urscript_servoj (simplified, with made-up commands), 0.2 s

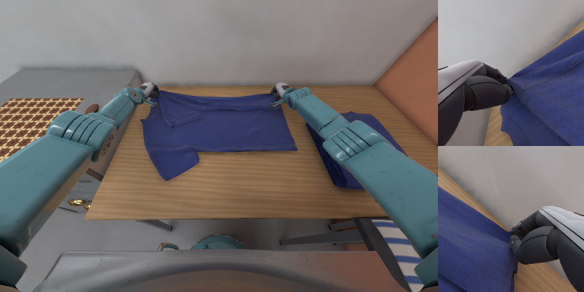R joints 71 17 -54 28 33 -17 23, 794 -285 825, 42 0 -91, 91 -1 42, 2, tips 18 69 110, 22 88 129, 4 85 126. L joints 74 13 -32 12 60 -14 -27, 794 328 823, 42 0 -91, -91 0 -42, 0, tips 21 -76 105, 21 -91 125, 4 -90 126. Torso joints 259. Base. Head 0 55. Camera 160 0 1303, 57 0 -82, 0 -100 0
right: servoj([1.2429, 0.2959, -0.9409, 0.4955, 0.5795, -0.3052, 0.4061])
right: rq_move(249)
right: set_thumb([0.018, 0.069, 0.110])
right: set_index([0.022, 0.088, 0.129])
right: set_middle([0.004, 0.085, 0.126])
left: servoj([1.2944, 0.2293, -0.5589, 0.2080, 1.0435, -0.2507, -0.4683])
left: rq_move(255)
left: set_thumb([0.021, -0.076, 0.105])
left: set_index([0.021, -0.091, 0.125])
left: set_middle([0.004, -0.090, 0.126])
set_torso([0.259])
set_base([0.000, 0.000, 0.0000])
set_head([0.0014, 0.9587])

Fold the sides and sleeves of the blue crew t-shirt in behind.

right: rq_move(251)
right: set_thumb([0.020, 0.075, 0.105])
right: set_index([0.022, 0.097, 0.127])
right: set_middle([0.004, 0.090, 0.125])
left: servoj([1.2954, 0.2287, -0.5574, 0.2056, 1.0466, -0.2508, -0.4728])
left: set_thumb([0.020, -0.078, 0.104])
left: set_index([0.021, -0.090, 0.126])
